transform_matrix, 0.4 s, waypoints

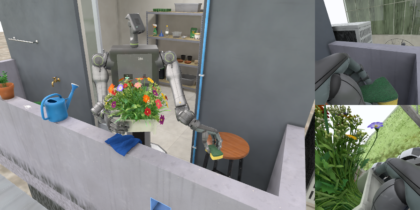R 642 -37 1055, 20 97 -10, 98 -21 1, 89, tips 18 -5 148, 25 107 151, 5 98 150, -15 103 145, -33 106 130. L 736 451 903, 46 21 -86, 13 -98 -17, 38, tips 19 -23 149, 25 -80 150, 5 -79 150, -15 -75 145, -33 -74 130. Camera 1701 44 1665, -90 7 -44, 8 100 0
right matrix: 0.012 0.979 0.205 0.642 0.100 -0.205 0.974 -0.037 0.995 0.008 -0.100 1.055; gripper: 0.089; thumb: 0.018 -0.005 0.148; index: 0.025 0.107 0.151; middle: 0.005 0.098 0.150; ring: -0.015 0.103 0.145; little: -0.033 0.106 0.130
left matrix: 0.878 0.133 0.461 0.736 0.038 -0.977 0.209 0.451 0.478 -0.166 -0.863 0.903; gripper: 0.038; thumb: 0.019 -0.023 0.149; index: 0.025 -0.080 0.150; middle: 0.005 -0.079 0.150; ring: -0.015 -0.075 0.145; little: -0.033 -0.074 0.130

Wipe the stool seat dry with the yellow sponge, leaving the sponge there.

right matrix: 0.013 0.978 0.206 0.642 0.097 -0.206 0.974 -0.037 0.995 0.007 -0.097 1.056; gripper: 0.075; thumb: 0.015 0.038 0.147; index: 0.026 0.097 0.152; middle: 0.005 0.086 0.148; little: -0.035 0.098 0.132
left matrix: 0.821 0.200 0.535 0.631 0.001 -0.937 0.349 0.445 0.571 -0.286 -0.769 0.843; gripper: 0.023; thumb: 0.018 -0.031 0.148; index: 0.025 -0.076 0.149; middle: 0.005 -0.076 0.149; ring: -0.015 -0.072 0.144; little: -0.033 -0.075 0.130
